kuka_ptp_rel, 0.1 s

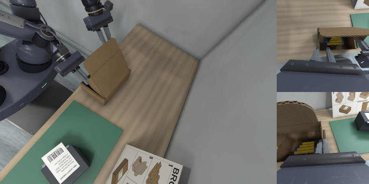R joints -88 49 -32 101 -61 43 111, 423 144 914, 85 -5 -53, -7 -100 -2, 2. L joints -21 -18 -26 112 -21 51 -15, 390 338 980, 53 -8 -84, -17 -98 -1, 23. Torso joints 366. Base. Camera 651 -56 1461, -2 47 -88, 84 48 24

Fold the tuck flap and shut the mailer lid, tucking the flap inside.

R: GRIP(0.0)
L: PTP_REL {A1 -3.01, A2 -0.48, A3 -0.86, A4 -2.29, A5 -0.43, A6 4.78, A7 -2.24}
L: GRIP(25.0)
